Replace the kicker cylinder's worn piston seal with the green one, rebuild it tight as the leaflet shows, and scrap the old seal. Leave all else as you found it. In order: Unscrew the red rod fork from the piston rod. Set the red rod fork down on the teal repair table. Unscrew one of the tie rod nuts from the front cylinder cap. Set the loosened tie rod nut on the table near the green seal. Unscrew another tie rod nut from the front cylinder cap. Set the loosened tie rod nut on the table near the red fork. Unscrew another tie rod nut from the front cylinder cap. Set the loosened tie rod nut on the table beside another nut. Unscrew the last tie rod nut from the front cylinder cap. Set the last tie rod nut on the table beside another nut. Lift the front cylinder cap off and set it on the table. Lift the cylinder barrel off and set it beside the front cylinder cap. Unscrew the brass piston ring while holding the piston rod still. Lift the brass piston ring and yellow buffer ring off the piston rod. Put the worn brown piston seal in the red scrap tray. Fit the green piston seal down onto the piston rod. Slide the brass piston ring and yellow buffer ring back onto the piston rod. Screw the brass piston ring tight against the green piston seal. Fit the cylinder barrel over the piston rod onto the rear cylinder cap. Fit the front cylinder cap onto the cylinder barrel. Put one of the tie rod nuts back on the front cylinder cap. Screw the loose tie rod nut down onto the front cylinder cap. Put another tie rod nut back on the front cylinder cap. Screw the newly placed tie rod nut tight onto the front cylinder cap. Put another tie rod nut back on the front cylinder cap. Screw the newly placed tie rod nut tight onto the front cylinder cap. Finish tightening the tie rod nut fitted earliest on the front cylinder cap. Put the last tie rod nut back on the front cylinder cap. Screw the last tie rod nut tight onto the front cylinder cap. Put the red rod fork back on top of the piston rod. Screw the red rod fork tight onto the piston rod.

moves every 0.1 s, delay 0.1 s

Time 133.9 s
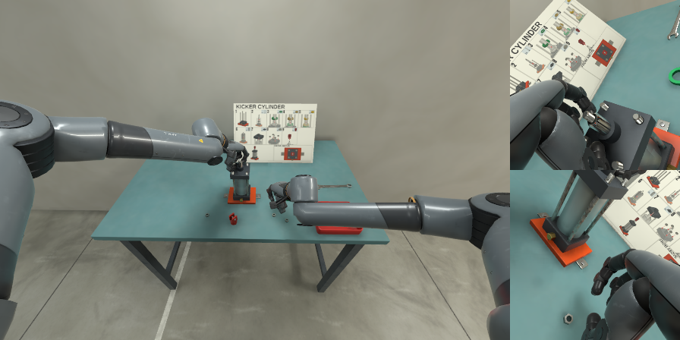C542 R522642359499600500467500594012t517527607i526566609m506543574r487540567e605566291 L482616386500600501445500417012t518473607i526434609m506456575r487460566e414533302 E500542

L491500504
L492501507
L489501508
L485501506i500502499
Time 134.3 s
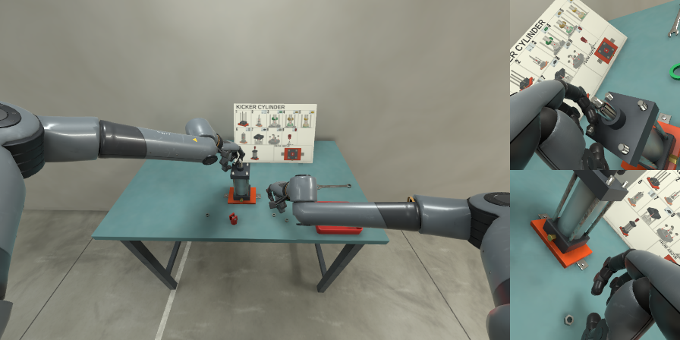C542 R522642359499600500467499594012t517527607i526566609m506543574r487540567e604566291 L479616388500600501444501417013t517473608i526432610m506456575r487460566e413533302 E500542

L486501505i500503499
L495501508i500505499
L507501512i500505499
L515500512i500501500
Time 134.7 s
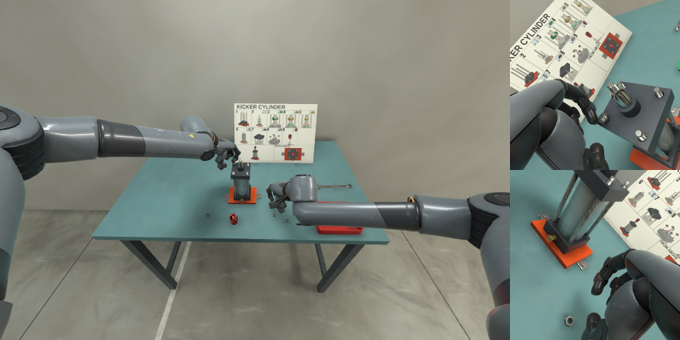C542 R522641359500600500467500594012t517527607i526566609m506543574r487540567e606566291 L476616391500600500444500417012t517474608i526435609m506456575r487460566e415535303 E500542

R502500500 L517500508i500499500
L514499501
L509499495e504496501
L508499492e503493500
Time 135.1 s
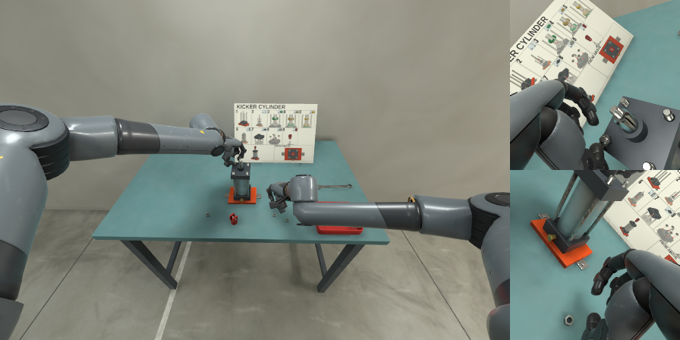C542 R522642359499600500467500594012t517527607i526566609m506543574r487540567e605566291 L481616393500600500445500417012t515474608i526434609m506456575r487460566e419536305 E500542

L511499491t503500500
L515500493
L514500495t504499499
R502501501 L506500492t503498499
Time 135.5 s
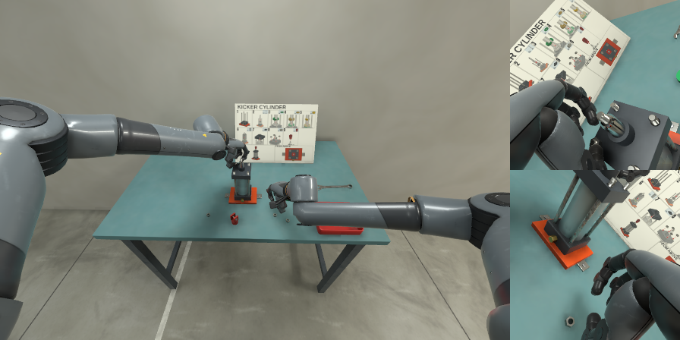C541 R522641359500600500467499594012t517527607i526566609m506543574r487540567e606566291 L485616391500600500445500417014t517475609i526434609m506456575r487460566e420534306 E500542

R501501501 L494501488
R499500500 L485501488t500499500
L483499491
R498499499 L486499498t499500500
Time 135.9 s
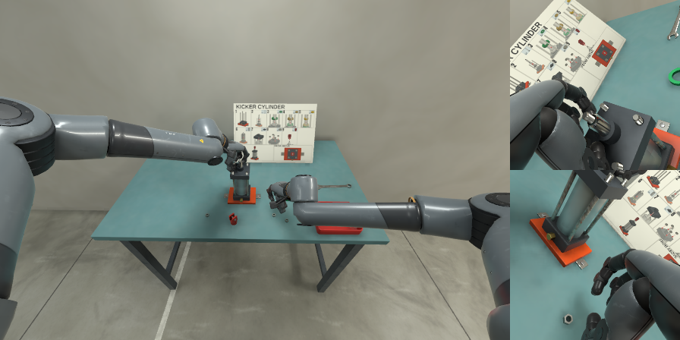C542 R522642359499600500467500594012t517527607i526566609m506543574r487540567e605566291 L482616386500600501445500417011t518473608i526434609m506456575r487460566e414533302 E500542

L491500504
L492501508
L488501509
L484501508
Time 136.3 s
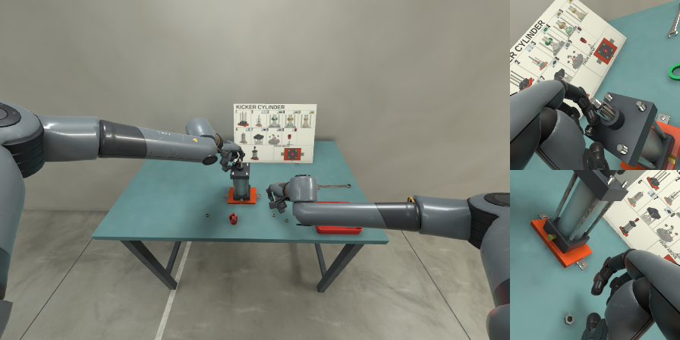C541 R522642359499600500467499594012t517527607i526566609m506543574r487540567e604566291 L479616388500600501444501417012t518473607i526433609m506456575r487460566e413533302 E500542

L484501506
R498500500 L494502508
L506501512i500504499
R502500500 L510499509i500501500
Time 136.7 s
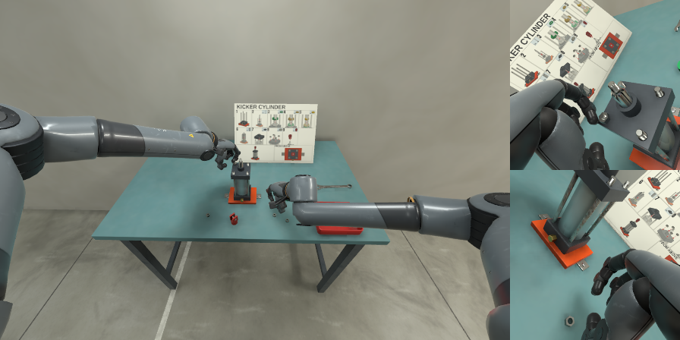C542 R522642359500600500467500594012t517527607i526566609m506543574r487540567e605566291 L476616391500600500444500417012t518473607i526434609m506456575r487460566e416535303 E500542

R503500500 L506500504e507498503
Li500499500
hold
hold
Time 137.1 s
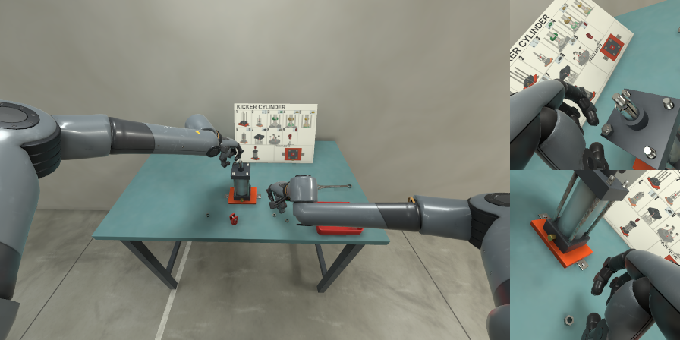C542 R522642359499600500467500594012t517527607i526566609m506543574r487540567e605566291 L478616393500600500444500417011t518473607i526434609m506456575r487460566e417535304 E500542

hold
hold
hold
R500500500
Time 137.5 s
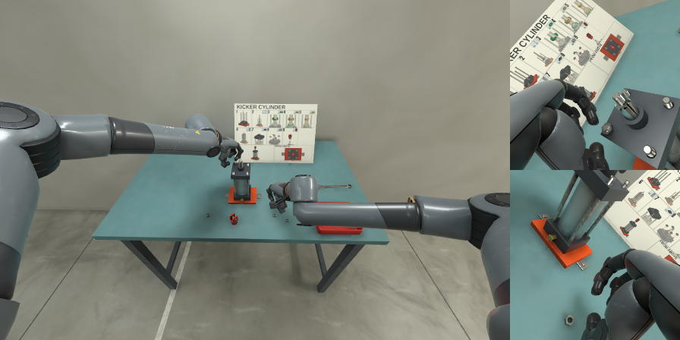C542 R522642359499600500467500594012t517527607i526566609m506543574r487540567e605566291 L478616393500600500444500417012t518473607i526434609m506456575r487460566e417535304 E500542

R501500500
hold
hold
hold
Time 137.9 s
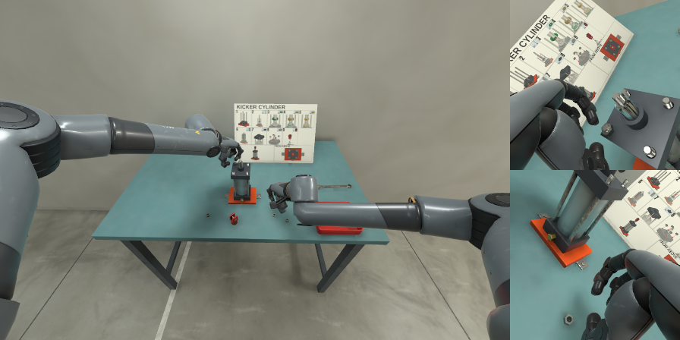C542 R523642359499600500467500594012t517527607i526566609m506543574r487540567e605566291 L478616393500600500444500417012t518473607i526434609m506456575r487460566e417535304 E500542

L506499494
L511499488
L508499482
L502500482
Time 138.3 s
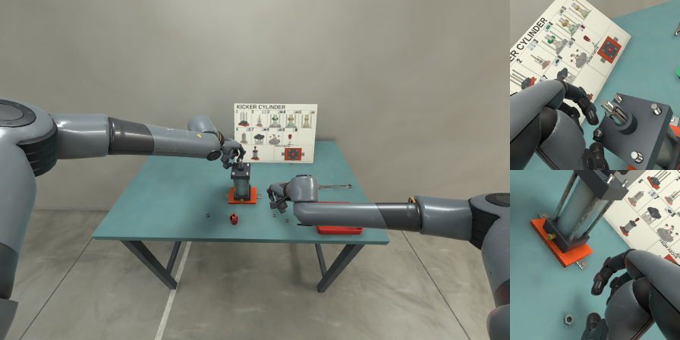C542 R522642359499600500467500594012t517527607i526566609m506543574r487540567e605566291 L481616388500600500445500417012t518473607i526434609m506456575r487460566e416533303 E500542

L493500494
L487500507
L486500515
R498500501 L487501518
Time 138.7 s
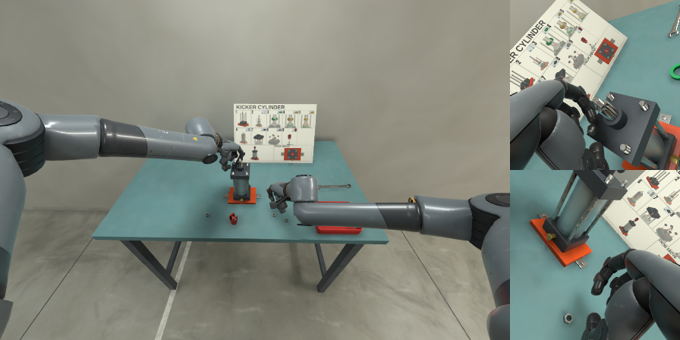C541 R522642359499600500467499594012t517527607i526566609m506543574r487540567e605566291 L477616389500600501444500417013t518473607i526432609m506456575r487460566e414533302 E500542

R497500501 L500501515i500503499
L513498511i500501500e516502508
L520498500
R503500499 L520499490
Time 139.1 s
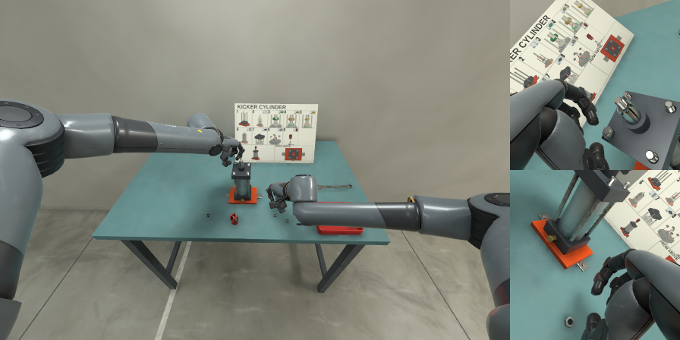C542 R522642359499600500467500594012t517527607i526566609m506543574r487540567e605566291 L481616393500600500444500417012t517473607i526434609m506456575r487460566e419534305 E500542

L514499486
L509500484
L496501486
L486501489
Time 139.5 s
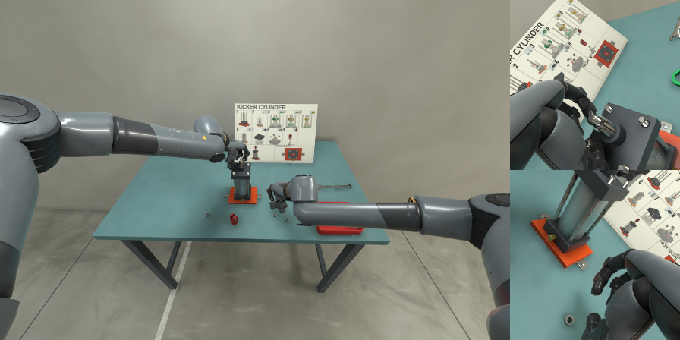C542 R522642359499600500467500594012t517527607i526566609m506543574r487540567e605566291 L484616387500600501445500417012t517473608i526434609m506456575r487460566e417532303 E500542

L481501499
L482501509
L486500515e504502503
R499500501 L488501517e506503504
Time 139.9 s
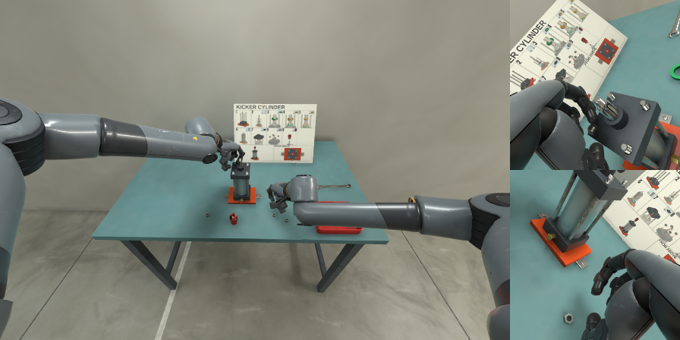C541 R522642359499600500467499594012t517527607i526566609m506543574r487540567e605566291 L477615390500600501444501417013t517473608i526432609m506456575r487460566e414532303 E500542

R497500501 L501501514e511505507
L513499511
L519498501
R503500499 L519499490
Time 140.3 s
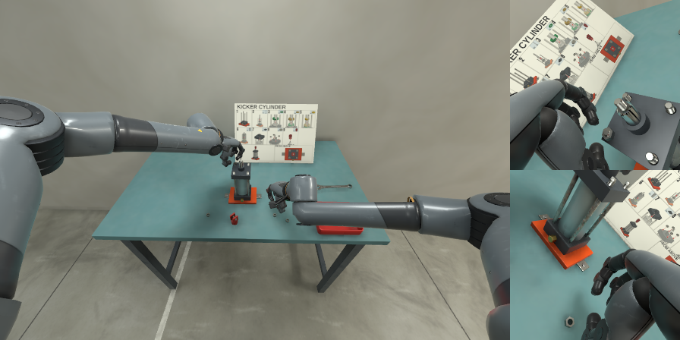C542 R522642359499600500467500594012t517527607i526566609m506543574r487540567e605566291 L481616393500600500445500417012t517473608i526434609m506456575r487460566e420534305 E500542

L514499485
L510500483
L496501486e491493494
L486501489e488492492
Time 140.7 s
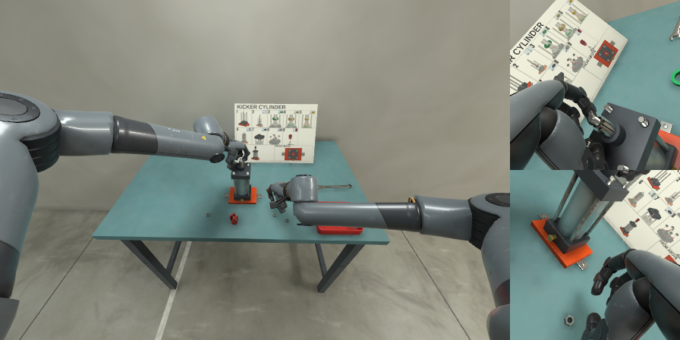C542 R522642359499600500467500594012t517527607i526566609m506543574r487540567e605566291 L484616387500600501444500417012t517473608i526434609m506456575r487460566e417531303 E500542

L481500499e491497495
L483500509
L486501515
R499501501 L488501518
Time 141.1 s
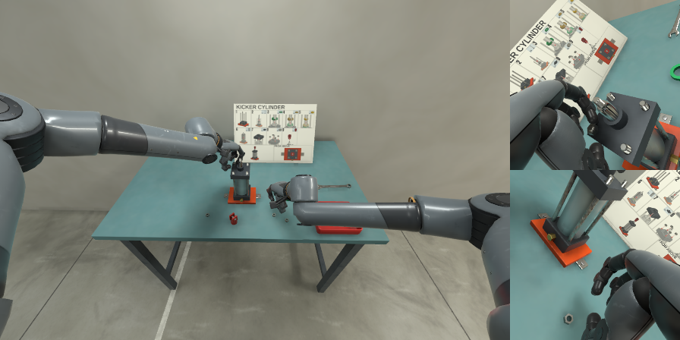C541 R522641359499600500467499594012t517527607i526566609m506543574r487540567e605566291 L477615390500600501444501417013t517473608i526432609m506456575r487460566e415531303 E500542

L500501514
L513498511
L519498500
L519499490
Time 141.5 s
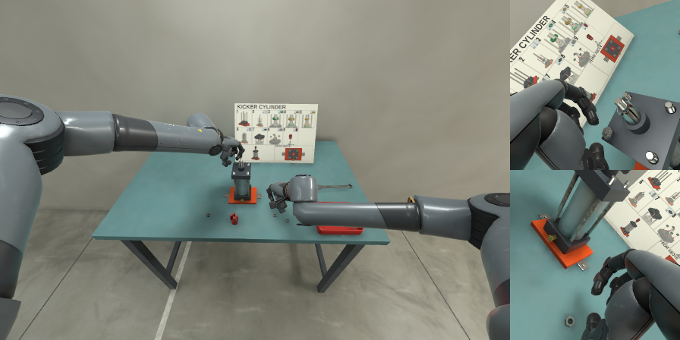C542 R522642359499600500467500594012t517527607i526566609m506543574r487540567e605566291 L481616393500600500444500417012t517473608i526434609m506456575r487460566e420533305 E500542

R501499500 L514500486
L510500484e499491497
R501500500 L496501486e492491494
L486501489
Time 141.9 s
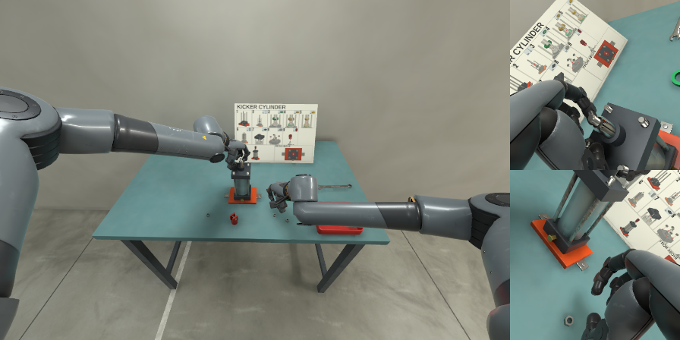C542 R522642359499600500467500594012t517527607i526566609m506543574r487540567e605566291 L484616387500600501445500417012t517473608i526434609m506456575r487460566e418530303 E500542

L481501499
L482501509
L486500515
R499501501 L487501517
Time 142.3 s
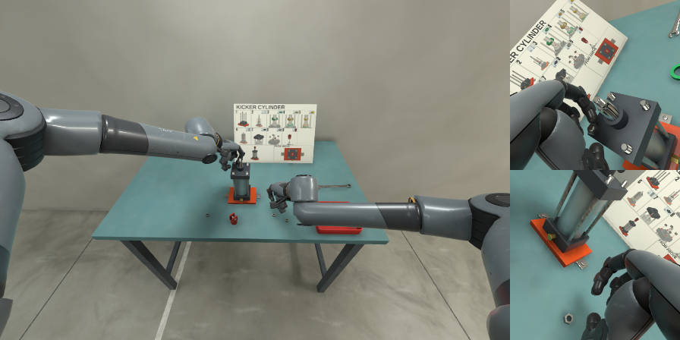C541 R522642359499600500467499594012t517527607i526566609m506543574r487540567e605566291 L477615390500600501444501417013t517473608i526432610m506456575r487460566e415531303 E500542

L496501511
R498499500 L503500505
L506498501
L505499500
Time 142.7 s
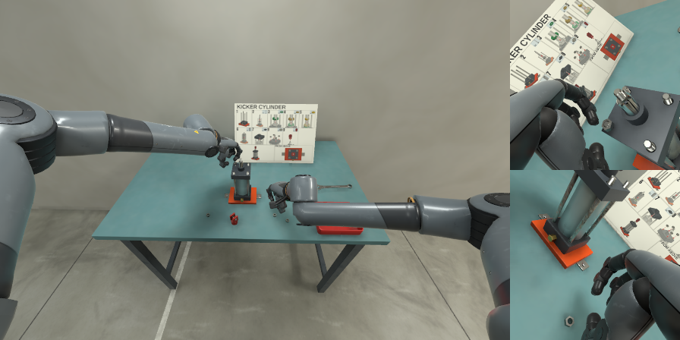C542 R522642359499600500467500594012t517527607i526566609m506543574r487540567e605566291 L478616392500600500444500417012t517473608i526434609m506456575r487460566e418532304 E500542

R502500500
L500500501
hold
hold
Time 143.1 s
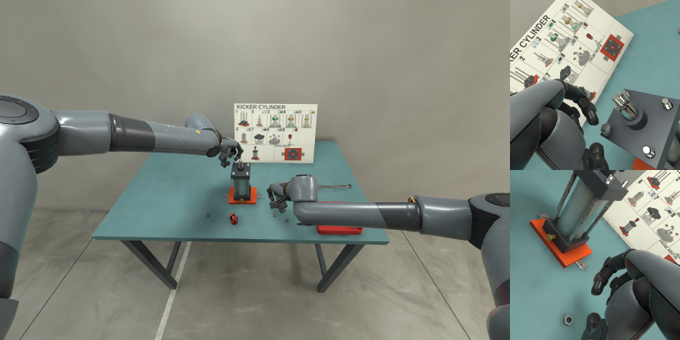C542 R523642359499600500467500594012t517527607i526566609m506543574r487540567e605566291 L478616393500600500444500417012t517473608i526434609m506456575r487460566e418532304 E500542

R500500499 L506499503
L511499506
L514499499
L515500490e505492500
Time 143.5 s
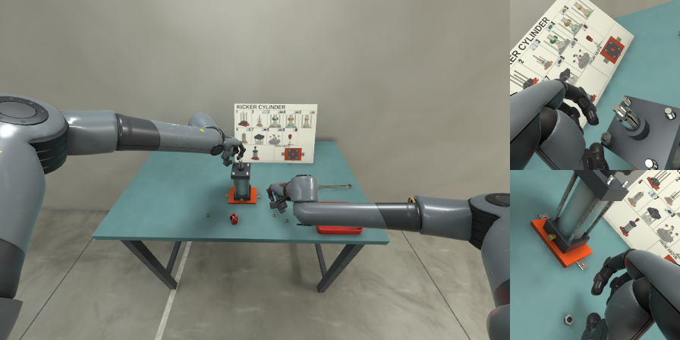C542 R522642359499600500467500594012t517527607i526566609m506543574r487540567e605566291 L481616393500600500445500417012t516474608i526434609m506456575r487460566e420533305 E500542

L513499485e502488497
L511499482
L499500485t503499500
L486502489
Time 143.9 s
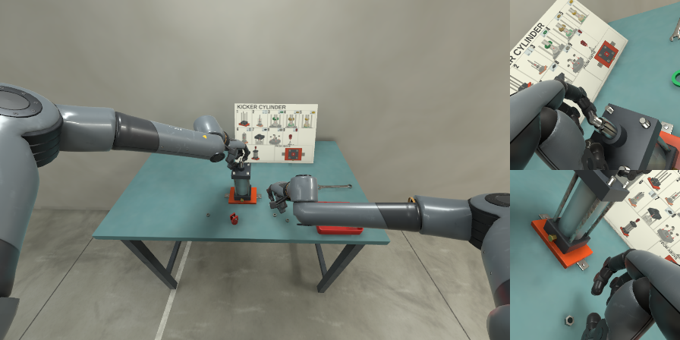C541 R522642359499600500467499594012t517527607i526566609m506543574r487540567e605566291 L484615388500600501444500417012t517473608i526434609m506456575r487460566e419529304 E500542

L480502499
L481501509t499500500
R499500500 L485500514
L488501515
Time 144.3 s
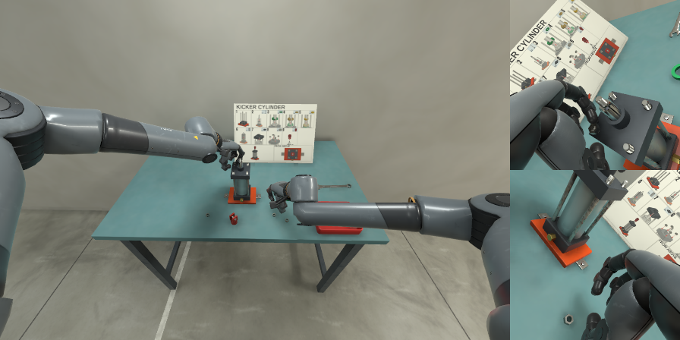C542 R522642359499600500467499594012t517527607i526566609m506543574r487540567e605566291 L477615390500600501444501417013t517473608i526432609m506456575r487460566e416530303 E500542

L497501510
L504499506
L506500502
hold
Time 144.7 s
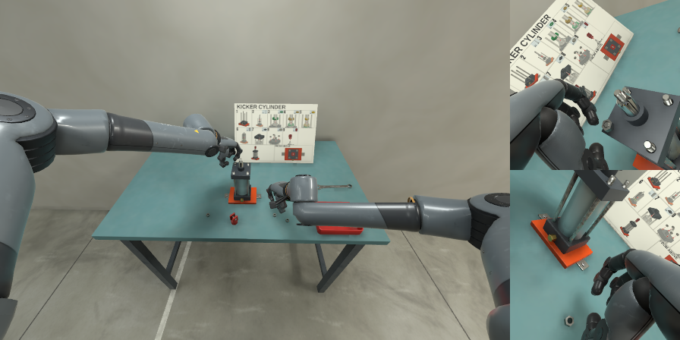C542 R522642359499600500467500594012t517527607i526566609m506543574r487540567e605566291 L478616392500600500444500417012t517473608i526434609m506456575r487460566e418532304 E500542

R501500500 L502499500
hold
L500500500
hold
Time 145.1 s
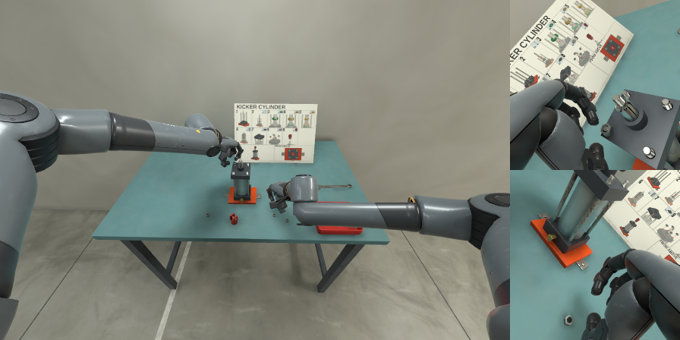C542 R522642359499600500467500594012t517527607i526566609m506543574r487540567e605566291 L478616393500600500444500417012t517473608i526434609m506456575r487460566e418532304 E500542

hold
hold
L505499504
L511499506
L515499499e510496503
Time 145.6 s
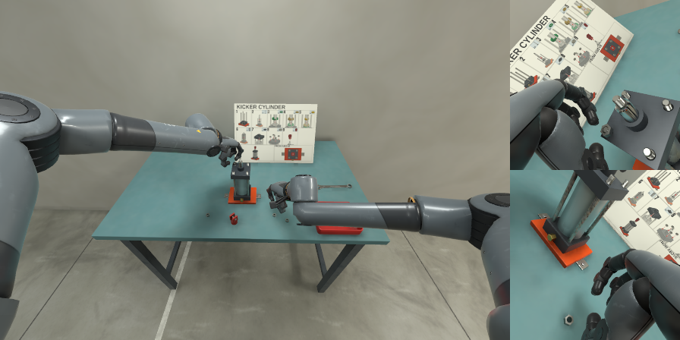C542 R522642359499600500467500594012t517527607i526566609m506543574r487540567e605566291 L480615394500600500444500417012t517473608i526434609m506456575r487460566e420533305 E500542

L515499490
L513499484t502500500
L511500482
L498500485t504499499
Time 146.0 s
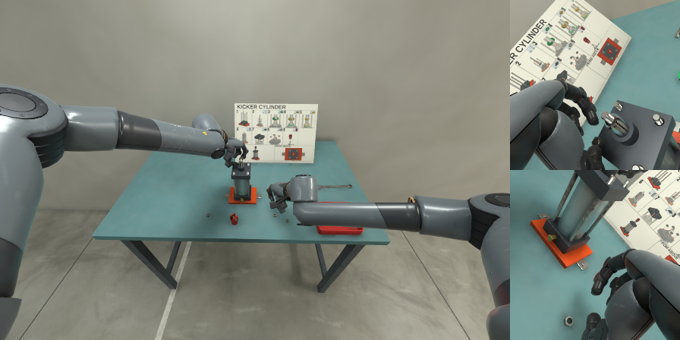C542 R523642359500600500467500594012t517527607i526566609m506543574r487540567e606566291 L485615390500600500444500417013t516474608i526434609m506456575r487460566e422529304 E500542

L485501489t501499500
L480501499
L481501509t499500500
L486500515
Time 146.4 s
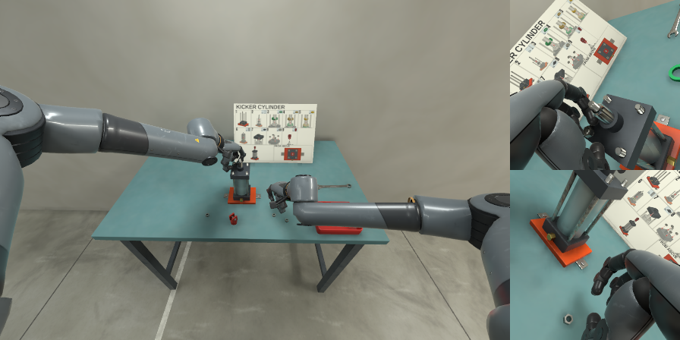C542 R522642359499600500467500594012t517527607i526566609m506543574r487540567e606566291 L480616387501600501444501417012t518473608i526433609m506456575r487460566e417529302 E500542

R500500501 L488501516
R498500501 L497502510
L504499506e508499503
L506499502
